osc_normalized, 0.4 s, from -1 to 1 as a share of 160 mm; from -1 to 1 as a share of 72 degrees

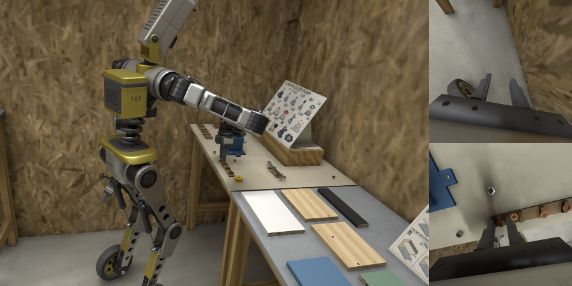R 346 -198 825, 0 0 -100, -49 -87 0, 25. L 20 360 420, -22 40 -89, 83 56 4, 40. Base. Camera -707 -1142 1448, 67 64 -36, 72 -69 11

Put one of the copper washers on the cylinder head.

[0.000, 0.000, 0.004, 0.000, 0.000, 0.000, 0.79, 0.000, 0.000, 0.000, 0.000, 0.000, 0.000, 0.28, 0.000, 0.000, 0.000]
